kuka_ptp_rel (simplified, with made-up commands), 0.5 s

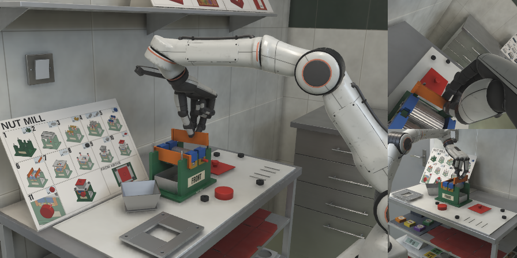R joints -20 30 63 -80 121 56, 673 75 190, -6 -6 -100, 17 -98 5, 0, tips 21 57 177, 34 77 178, 9 78 178, -15 61 79, -31 60 73. Torso joints 408. Base. Camera -190 907 530, 69 -67 -27, -69 -72 2

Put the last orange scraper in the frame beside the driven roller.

PTP_REL {A1 -0.17, A2 -0.34, A3 2.36, A4 1.09, A5 -1.69, A6 2.62}
